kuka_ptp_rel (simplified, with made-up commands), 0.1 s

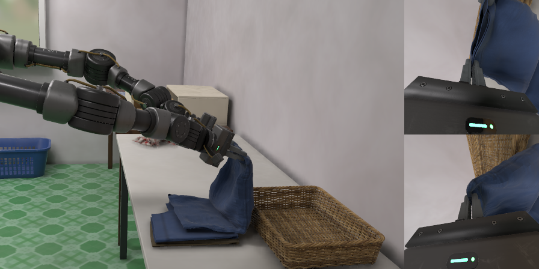R joints 79 12 -99 52 -8 -21 14, 865 -84 273, 88 28 -39, -40 0 -92, 5. L joints 85 5 -118 49 -7 -21 -146, 862 44 273, 88 -27 -39, -40 0 -92, 5. Torso joints 800. Base. Camera 458 -1363 666, 21 95 -24, 98 -20 6

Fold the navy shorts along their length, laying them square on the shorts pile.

R: PTP_REL {A1 -0.08, A2 0.54, A3 0.11, A4 1.28, A5 -0.22, A6 -0.69, A7 0.15}
R: GRIP(4.4)
L: PTP_REL {A1 0.15, A2 0.41, A3 0.03, A4 1.30, A5 -0.28, A6 -0.73, A7 0.16}
L: GRIP(4.9)
